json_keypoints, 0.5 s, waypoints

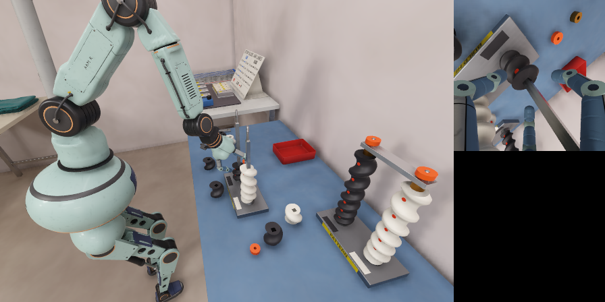R 436 -215 120, 55 1 -83, 83 1 55, 72, tips 0 -45 147, 38 22 147, -38 22 147. Base. Camera 78 -774 619, 41 72 -56, 84 -53 -7
{"arm": {"points": [369.2, -216.2, 220.0, 397.2, -215.6, 94.6, 473.9, -214.9, 145.5], "thumb": [0.0, -44.5, 147.2], "index": [38.2, 22.1, 146.9], "middle": [-37.6, 21.7, 146.9]}, "base": [0.0, 0.0, 0.000]}

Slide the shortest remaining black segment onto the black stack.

{"arm": {"points": [321.8, -207.1, 300.6, 350.3, -206.4, 175.5, 426.0, -205.9, 225.7], "thumb": [0.0, -43.5, 147.2], "index": [37.2, 21.1, 146.9], "middle": [-37.9, 22.0, 147.0]}, "base": [-0.5, -0.6, 0.000]}
